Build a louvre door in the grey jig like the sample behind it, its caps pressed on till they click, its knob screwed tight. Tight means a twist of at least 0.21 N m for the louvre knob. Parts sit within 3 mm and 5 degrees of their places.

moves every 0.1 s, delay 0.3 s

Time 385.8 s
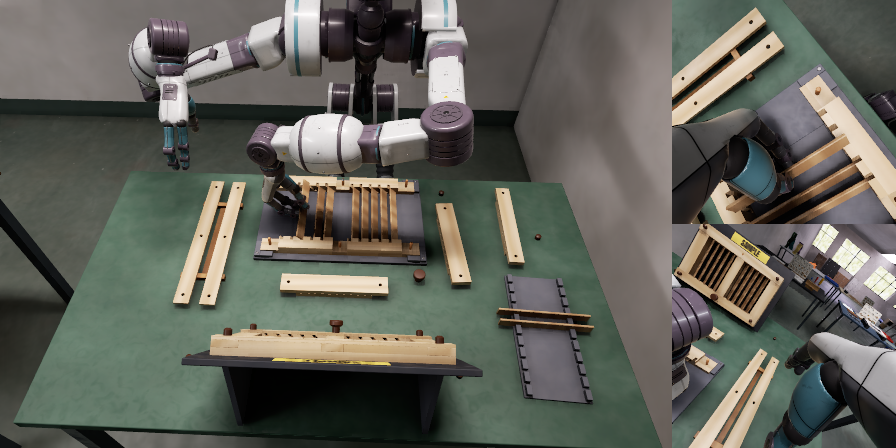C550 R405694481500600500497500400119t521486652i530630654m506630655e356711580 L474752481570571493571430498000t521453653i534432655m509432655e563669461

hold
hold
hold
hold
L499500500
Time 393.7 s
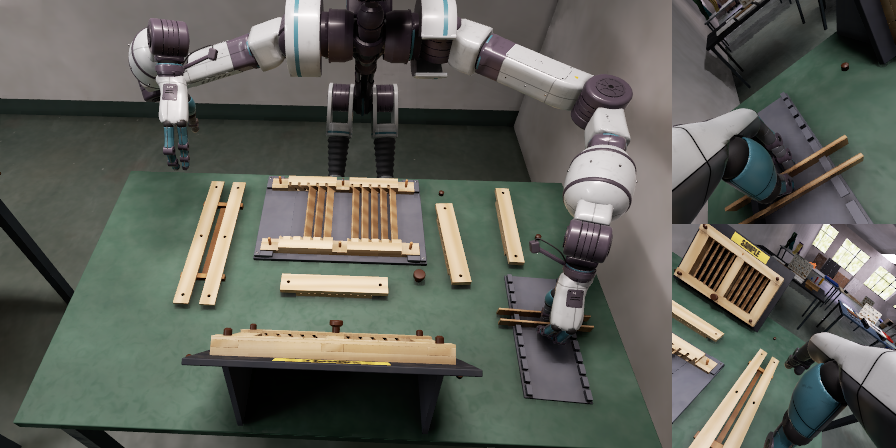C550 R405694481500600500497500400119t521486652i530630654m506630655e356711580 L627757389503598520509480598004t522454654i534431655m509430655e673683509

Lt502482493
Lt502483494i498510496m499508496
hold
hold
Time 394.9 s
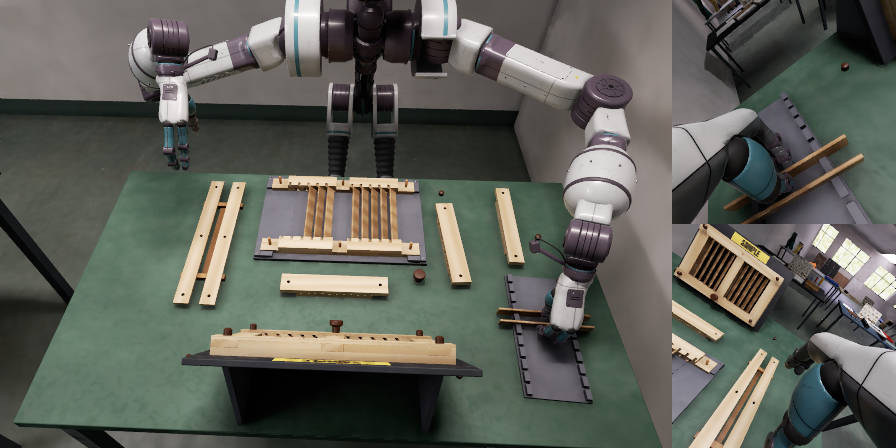C550 R405694481500600500497500400119t521486652i530630654m506630655e356711580 L627757389503598520509480598000t521452653i534431655m508431654e673683509

L489464506502504500500
L477461512503507500500e499484498
L461471521504510499500e498486497
L448485528505511499500e496491495
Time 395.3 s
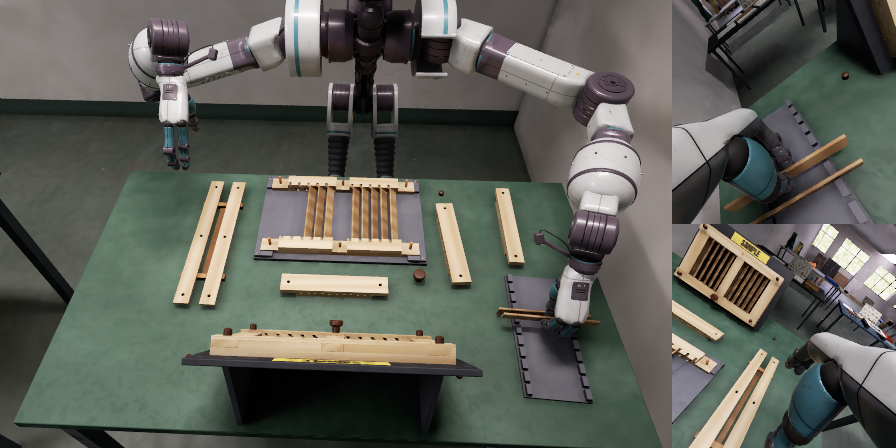C550 R405694481500600500497500400119t521486652i530630654m506630655e356711580 L627748390503598520510480597000t521452653i534431655m508431654e673680509

L440497533506512499500e493497491
L439498533506514499500e490497488
L439500534506515498500e488498486
L439499533506515498500e483497480
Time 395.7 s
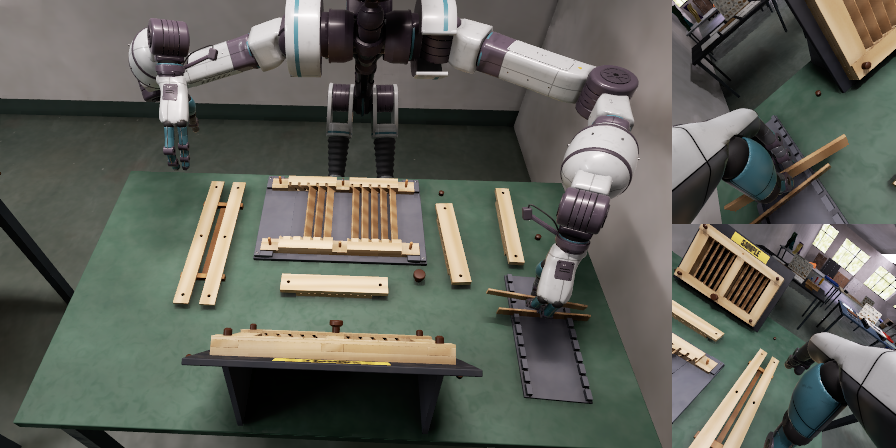C550 R405694481500600500497500400119t521486652i530630654m506630655e356711580 L614737397507597524521475595000t521452653i534431655m508431654e673675508

L438500534507516497500e480497478
L438500534507517497500e476498475
L437497533506518497500e474496474
L439502534507518496500e471499472
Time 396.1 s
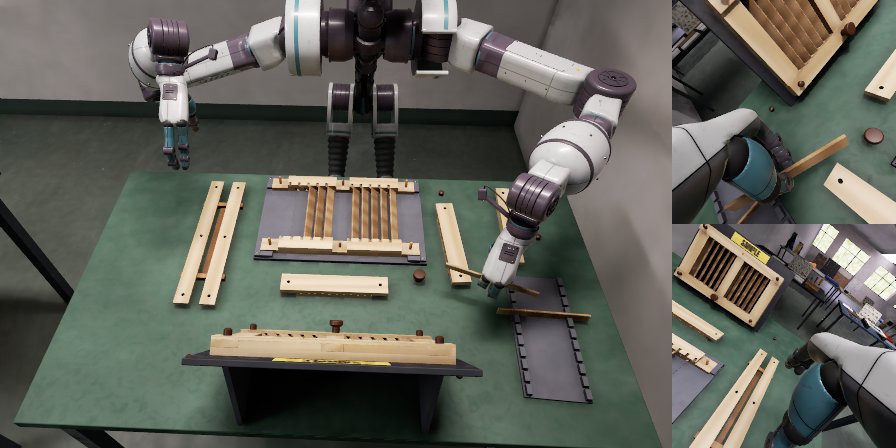C550 R406694481500600500497500400119t521486652i530630654m506630655e356711580 L589736410515595528538468587000t521452653i534431655m508431654e668674503

L438499534507518496500e467496471
L438498534506518496500e462494470
L438498535505518495500e457494469
L438500535505518495500e454497469
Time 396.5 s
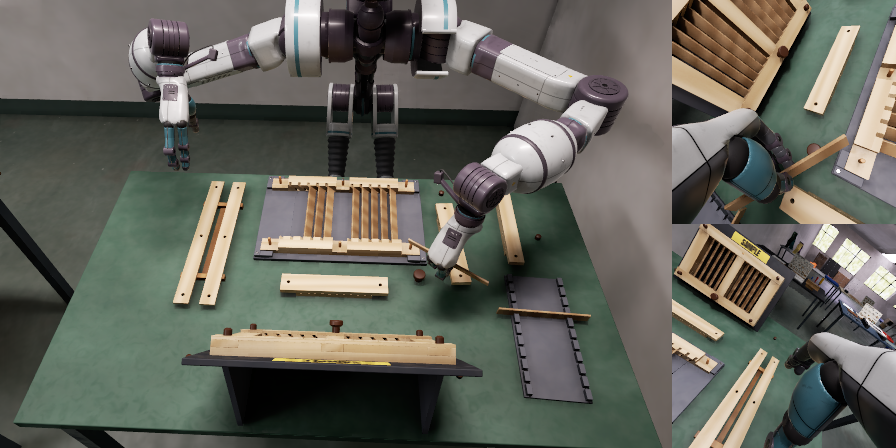C550 R406694481500600500497500400119t521486652i530630654m506630655e356711579 L565736424527591531556459572000t521452653i534431655m508431654e658673492

L438499535505518495500e448496469
L439500535505518494500e445495471
L439498535504518494500e441495473
L439500536503517494500e436497475
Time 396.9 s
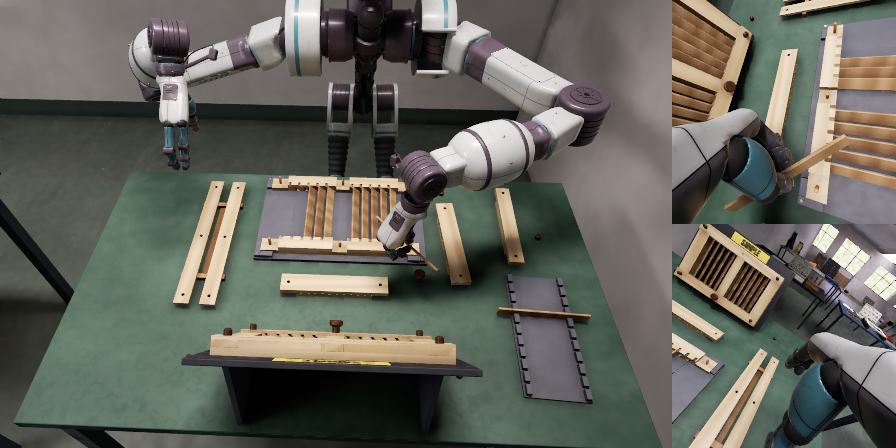C550 R406694481500600500497500400119t521486652i530630654m506630655e356711580 L541735437541586529569450552000t521452653i534431655m508431654e641671480

L439500536503516494500e433497478
L439499535502516494500e431495482
L439498535502515495500e429496486
L440498536501515495500e429495491
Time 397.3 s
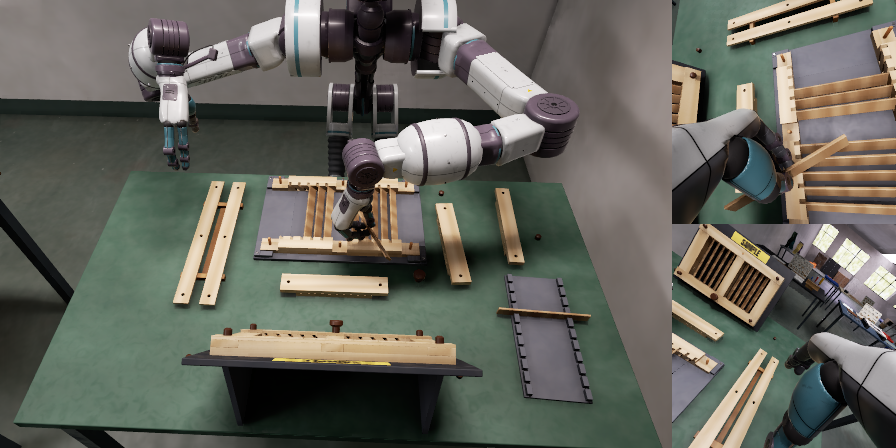C550 R406694481500600501497501400119t521486652i530630654m506630655e356711580 L517735451555581522575441531000t521452653i534431655m508431654e618669468

L440500536501513495500e427496495
L440499536501513496500e429497499
L443505536501511496500e430502503
L448506532500510497500e438503506
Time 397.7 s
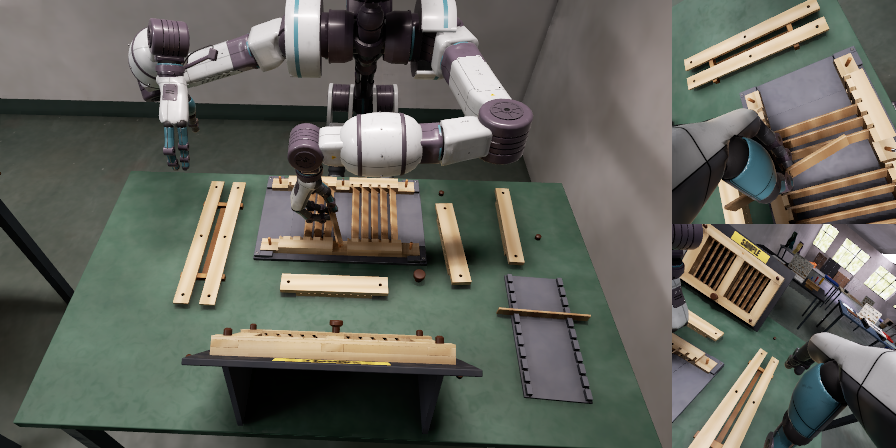C550 R405694481500600501497501400119t521486652i530630654m506630655e356711579 L492734464565575511574434513000t521452653i534431655m508431654e589667461

L465516524500507498500e455513506
L483527515500505499500e477533503
L498529505e496534500
L505528501
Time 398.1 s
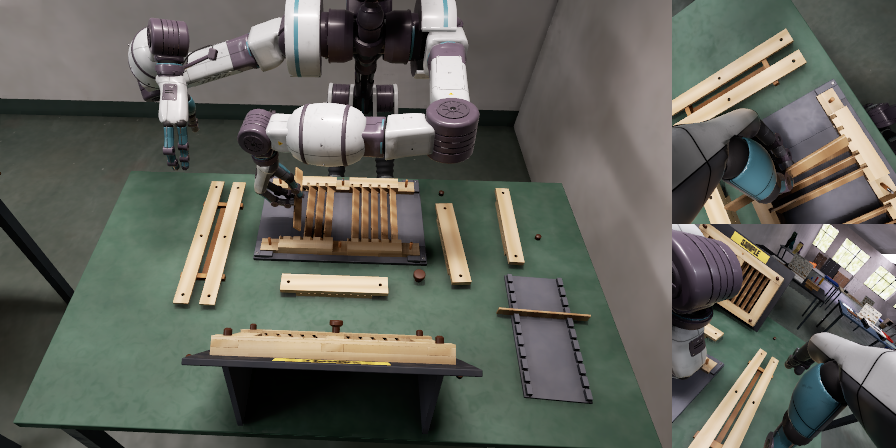C550 R405693481500600500496500400119t521486652i530630654m506630655e356711579 L469735477571571500571429501000t521452653i534431655m508431654e561667462

L505516498
L502506500
hold
hold
